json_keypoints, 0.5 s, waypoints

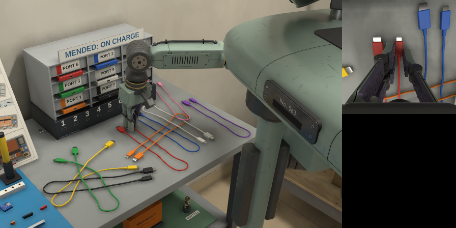R 698 220 21, 15 6 -99, 35 -94 0, 12. Base. Camera -392 490 737, 80 -29 -52, -33 -94 2
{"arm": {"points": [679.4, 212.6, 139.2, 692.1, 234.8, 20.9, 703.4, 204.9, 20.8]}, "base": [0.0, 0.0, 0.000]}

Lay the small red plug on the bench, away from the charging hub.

{"arm": {"points": [660.5, 207.3, 209.2, 664.6, 230.8, 91.1, 680.6, 218.9, 91.0]}, "base": [-0.1, 0.0, 0.000]}
